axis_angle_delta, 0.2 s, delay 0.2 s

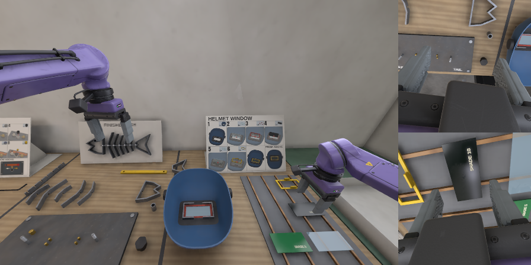R 496 -359 65, 0 1 -100, -99 -15 0, 70. L 485 324 294, 0 0 -100, 0 -100 0, 94. Base. Camera 141 9 512, 88 9 -47, 11 -99 0

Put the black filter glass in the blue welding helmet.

right position: 0.0 -0.2 -1.5; rotation: -1.00 -0.09 0.00 0.5
left position: 0.0 0.1 0.0
base: 0.0 0.0 0.0
